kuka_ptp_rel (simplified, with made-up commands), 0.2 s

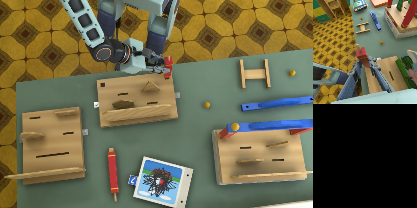R joints 9 37 26 134 45 36 30, 252 245 163, -36 57 -74, 85 53 -1, 25. Torso joints 386. Camera 634 395 1194, -23 -10 -97, -42 91 0

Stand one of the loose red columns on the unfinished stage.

PTP_REL {A1 -0.01, A2 0.92, A3 -0.07, A4 -0.17, A5 0.09, A6 -0.62, A7 -0.51}
GRIP(0.0)
